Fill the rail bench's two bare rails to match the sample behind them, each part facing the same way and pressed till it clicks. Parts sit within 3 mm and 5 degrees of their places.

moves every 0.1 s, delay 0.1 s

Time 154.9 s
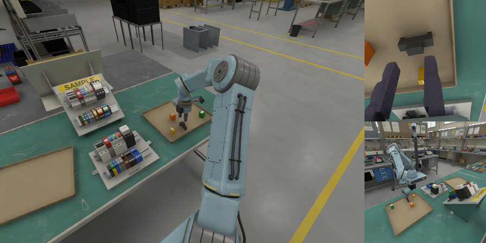C541 R505650422500600500563500423031e535558359

hold
R500500500
hold
R500501500
R500505500
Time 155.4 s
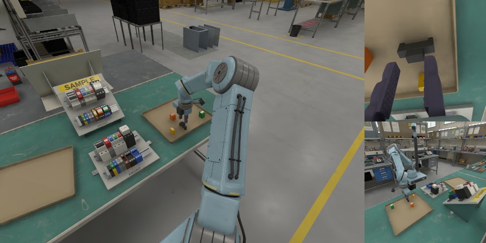C541 R505652422500600501563500423031e535559360

R500510500499500500500
R500512500e503509506
R500511500
R500508500
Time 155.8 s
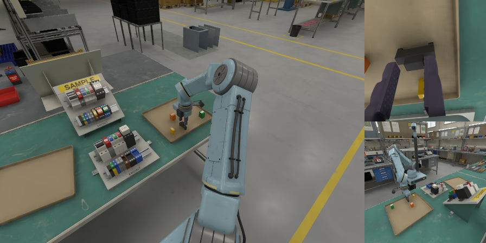C541 R505656422500600500563500423031e536561361

R499504501500500500482
R499502501
R499501501
hold
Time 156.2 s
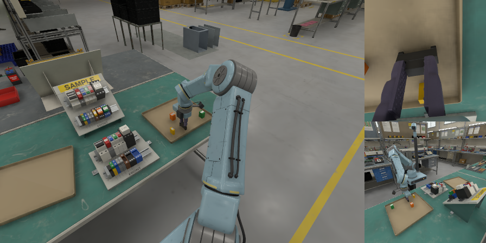C541 R504658423500600500563500422022e536562362

hold
R500501500
R500501500500500500490
hold
hold
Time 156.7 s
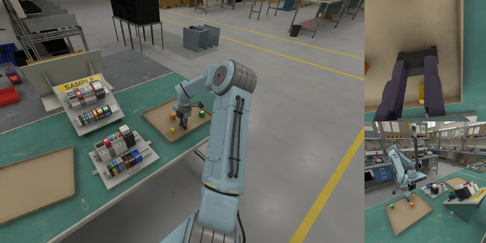C541 R504658423500600500563500422021e536562362

R500494500
R499486499
R491479491
R482476481
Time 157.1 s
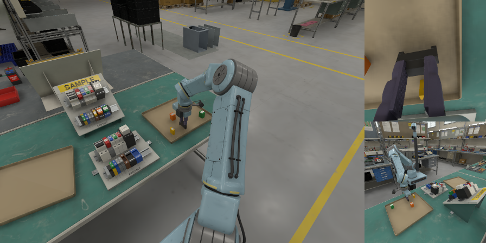C541 R504655422500600500563500422021e536561361

R472479471
R466484465
R463488461
R463490460
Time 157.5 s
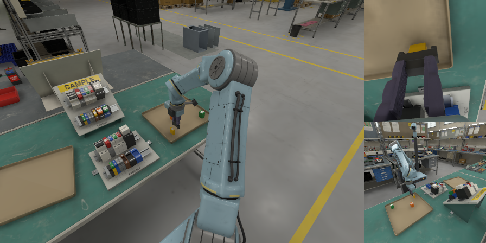C541 R493646411500600500563500422021e530551354

R463493461e483484485
R463495461e482487487
R462498460500500500500e480489488
R462501461
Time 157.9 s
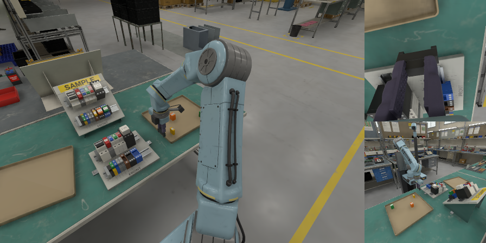C541 R477643394500600500563500422021e522544347

R466507466
R471513471
R478517479
R486518486
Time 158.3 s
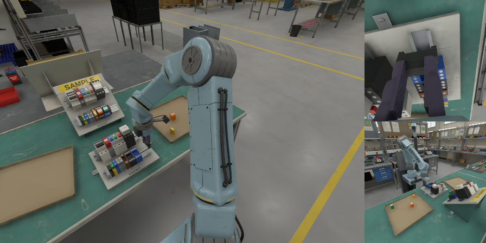C541 R462646379501600500563500423021e513542344

R491515492
R495510496
R498505498
hold
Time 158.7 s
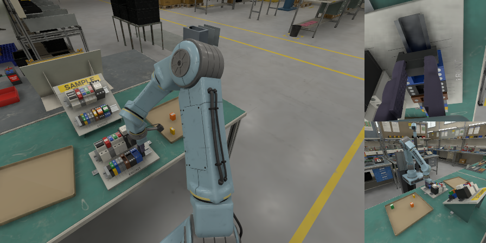C541 R458652375500600500563500423021e508544347

hold
hold
R499502500
R497504499
R498507499
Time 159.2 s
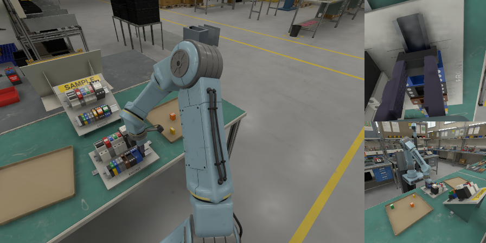C541 R457653375500600500563500422021e507544347

R499509499
R500509500
R500508501
R501508501
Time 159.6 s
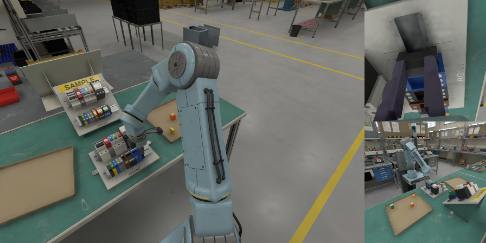C541 R456655375500600501563500423021e506545348

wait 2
R500505500
R500502500500500499510
R500501500
hold
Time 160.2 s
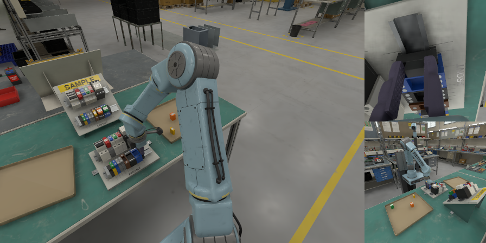C541 R457656374501600500563500422029e506545348

hold
hold
R501500499
R502499498
R501494499
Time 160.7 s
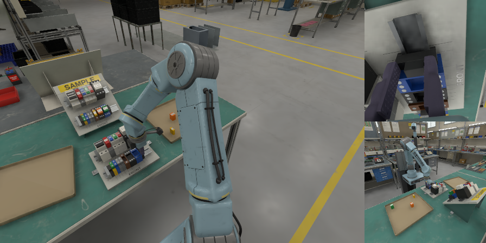C541 R457656374501600501563500423031e506545348

R501488500
R506481505
R512478512500500500506
R521481523
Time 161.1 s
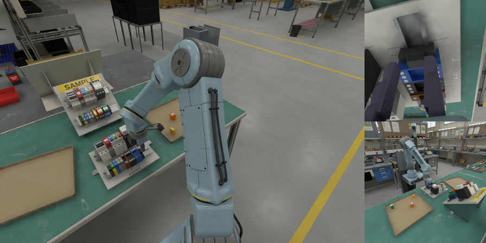C541 R459649375501600501563500423031e508543345

R528487531
R532493535
R532497535e524509510
R533500535e523511512
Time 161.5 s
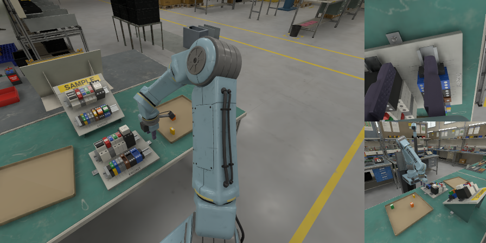C541 R471644389501600501563500423037e517542345

R533501536
R532504535
R530509533
R524514525
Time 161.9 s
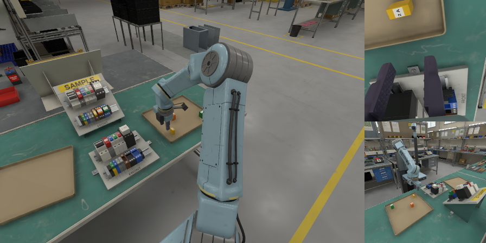C541 R485645404501600500563500423037e526547351

R516517517500499500500
R508515509
R502512503500500500500
hold
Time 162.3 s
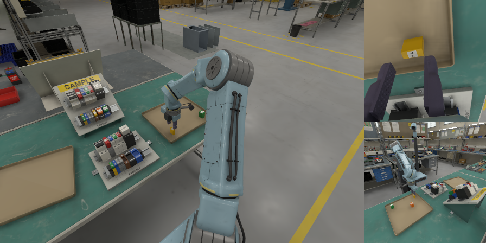C541 R491652410501600500564500423037e529553356

R500502499
hold
R500500500
hold
hold
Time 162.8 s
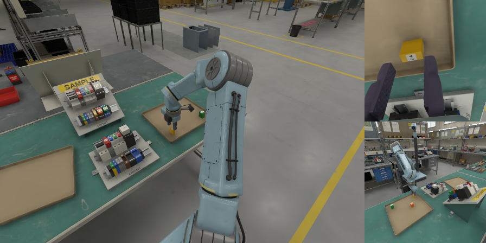C541 R491653410501600500564500423037e529554357

R500505500500501500500
R500511500500502501500
R500515500
R500515500
R499510501
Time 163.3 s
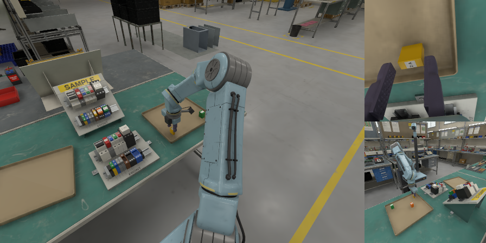C541 R491657410500600500562500422037e529556358

R499505501500500500482
R499502501
R499501501
hold
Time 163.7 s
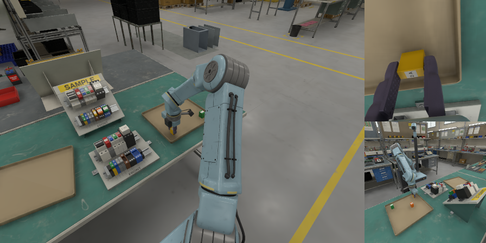C541 R491660410500600500562500422028e529557360

hold
R500495500
R499488499
R493480493
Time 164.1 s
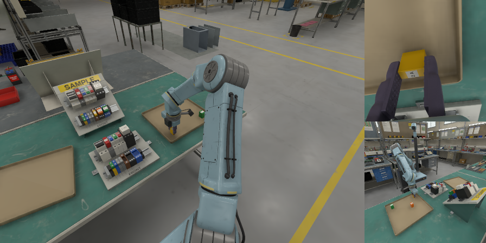C541 R491659410500600500562500422027e529557360

R485476485
R476477476
R470481469
R467485466
